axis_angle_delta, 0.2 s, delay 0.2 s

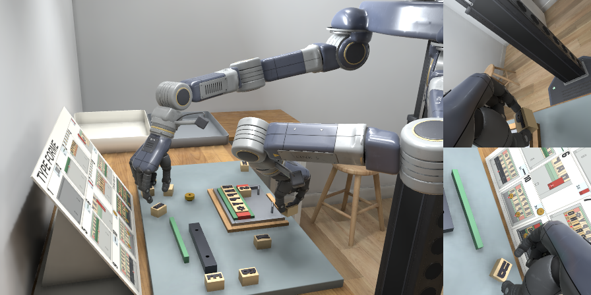R 670 -13 79, -10 -9 -99, 75 65 -14, 24, tips 15 20 124, 15 74 125, 7 43 74, -10 40 66, -21 39 60. L 387 122 87, -7 -24 -97, 94 32 -15, 15, tips 15 -26 124, 15 -68 125, 7 -43 65, -9 -40 58, -21 -40 53. Base. Camera 756 858 518, -25 -90 -35, -97 26 3

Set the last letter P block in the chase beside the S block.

right position: 0.0 0.0 0.0; rotation: -0.81 -0.59 -0.01 0.1; gripper: 2.4; thumb: 0.0 0.0 0.0; middle: 0.0 0.0 0.0; ring: 0.0 0.0 0.0; little: 0.0 0.0 -0.1
left position: 1.0 -3.5 0.0; rotation: -0.03 0.03 1.00 37.8; gripper: 0.0; thumb: 0.1 -1.3 -0.3; index: 0.2 1.2 -0.3; middle: 0.0 -0.1 -0.2; ring: -0.1 -0.2 -0.2; little: 0.0 -0.1 -0.1
base: 0.0 0.0 0.0
